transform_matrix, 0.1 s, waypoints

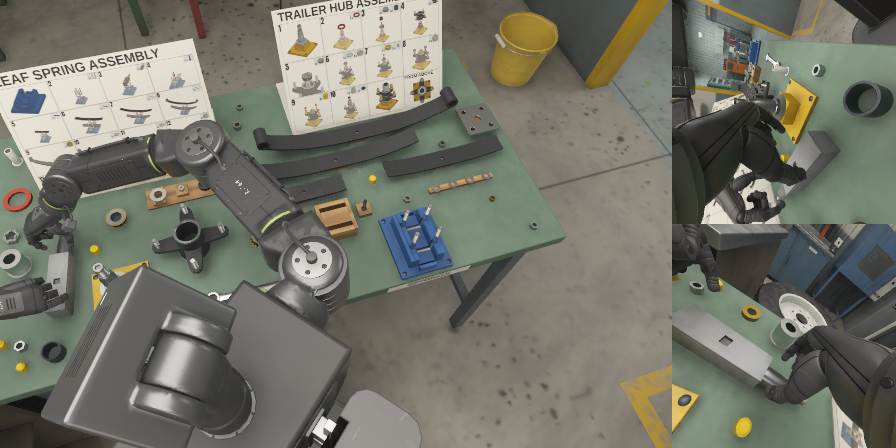R 644 -68 51, -10 10 -99, 72 69 0, 27, tips 13 12 105, 12 66 105, 5 36 63, -8 33 55, -18 33 50. L 550 27 77, 34 -36 -87, 72 69 -1, 37, tips 13 -5 105, 13 -74 105, 5 -36 63, -9 -34 55, -17 -33 50. Base. Camera -79 12 988, 24 -42 -88, -84 -54 3
right matrix: -0.685 0.722 -0.099 0.644 0.715 0.692 0.097 -0.068 0.139 -0.005 -0.990 0.051; gripper: 0.027; thumb: 0.013 0.012 0.105; index: 0.012 0.066 0.105; middle: 0.005 0.036 0.063; ring: -0.008 0.033 0.055; little: -0.018 0.033 0.050
left matrix: -0.605 0.719 0.342 0.550 0.622 0.695 -0.360 0.027 -0.497 -0.005 -0.868 0.077; gripper: 0.037; thumb: 0.013 -0.005 0.105; index: 0.013 -0.074 0.105; middle: 0.005 -0.036 0.063; ring: -0.009 -0.034 0.055; little: -0.017 -0.033 0.050
base: 0.000 0.000 0.000

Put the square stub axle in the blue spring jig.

right matrix: -0.682 0.725 -0.095 0.645 0.718 0.689 0.102 -0.069 0.139 0.001 -0.990 0.051; gripper: 0.026; middle: 0.006 0.036 0.062; ring: -0.008 0.034 0.056
left matrix: -0.601 0.721 0.344 0.551 0.625 0.692 -0.360 0.027 -0.498 -0.002 -0.867 0.059; little: -0.018 -0.033 0.049
base: 0.000 0.001 0.001
